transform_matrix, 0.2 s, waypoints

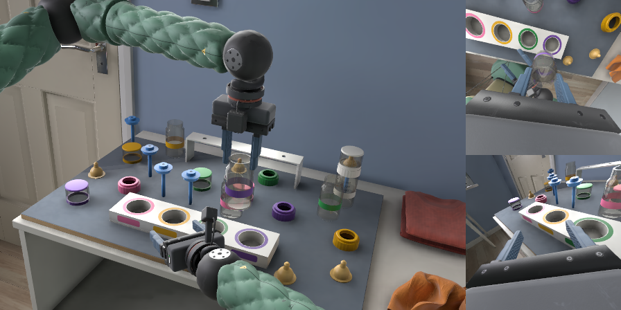R 573 -1 74, 27 94 -21, 96 -27 0, 86. L 664 -85 252, 1 0 -100, 40 -92 0, 46. Base. Camera 64 -633 675, 65 61 -45, 71 -70 6
right matrix: 0.063 0.962 0.266 0.573 0.205 -0.273 0.940 -0.001 0.977 -0.005 -0.215 0.074; gripper: 0.086
left matrix: 0.916 0.402 0.007 0.664 0.402 -0.916 -0.002 -0.085 0.006 0.004 -1.000 0.252; gripper: 0.046
base: 0.000 0.000 0.000

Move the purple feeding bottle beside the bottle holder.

right matrix: 0.064 0.962 0.266 0.572 0.206 -0.274 0.940 -0.001 0.977 -0.005 -0.215 0.074
left matrix: 0.915 0.402 0.000 0.623 0.402 -0.915 0.002 -0.047 0.001 -0.002 -1.000 0.261; gripper: 0.042
